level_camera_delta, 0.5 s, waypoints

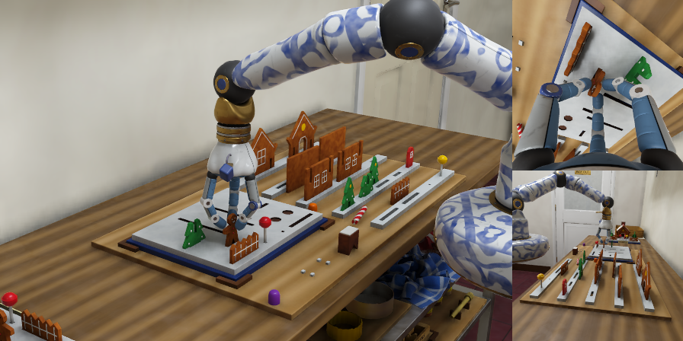R -39 539 1217, -3 100 -7, -82 2 57, 19, tips 0 -19 146, 14 9 145, -14 9 145. Camera 1397, 0 34 94, 100 -1 0

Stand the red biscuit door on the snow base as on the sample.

R518449522500500500516t500493501i509504501m492504501
